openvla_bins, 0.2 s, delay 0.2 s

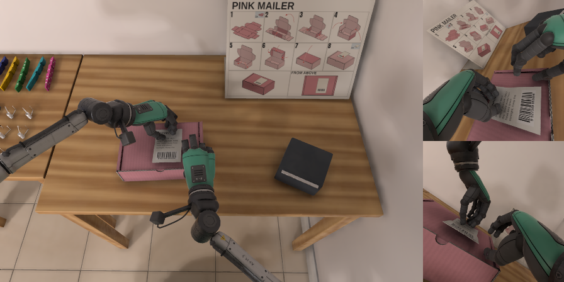R -56 29 762, -10 -28 95, -7 -95 -29, 30, tips 15 24 125, 24 69 126, 6 70 125, -10 40 66, -22 39 60. L -125 -21 803, 22 52 83, -77 61 -18, 14, tips 13 -33 124, 21 -62 126, 4 -62 125, -12 -63 122, -27 -65 109. Base. Camera 781, 0 -49 -87

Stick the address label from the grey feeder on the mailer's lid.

128 128 128 128 128 128 82 128 127 128 128 128 128 128 128 128 128 128 128 128 128 128 129 144 120 128 128 128 68 129 128 128 128 128 128 128 128 128 128 128 128 128 128 128 128 128 128
